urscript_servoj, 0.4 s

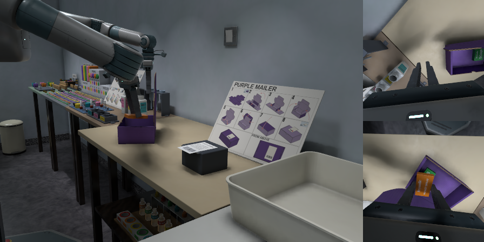R joints 61 19 -84 110 -129 96 77, 533 -11 125, 21 0 -98, -18 98 -4, 51. L joints 85 43 -99 89 86 -77 31, 659 295 182, 0 1 -100, -26 -97 -1, 18. Torso joints 820. Base. Camera 312 -1297 386, 31 92 -22, 95 -32 0
servoj([1.0720, 0.3295, -1.4593, 1.9264, -2.2458, 1.6680, 1.3406]) # right
rq_move(154) # right
servoj([1.4799, 0.7487, -1.7295, 1.5475, 1.4994, -1.3516, 0.5498]) # left
rq_move(220) # left
set_torso([0.820])
set_base([0.000, 0.000, 0.0000])

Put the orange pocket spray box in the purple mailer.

servoj([0.9853, 0.0514, -1.4742, 1.5991, -2.4490, 1.6718, 1.6432]) # right
rq_move(161) # right
set_base([0.000, 0.000, 0.0001])
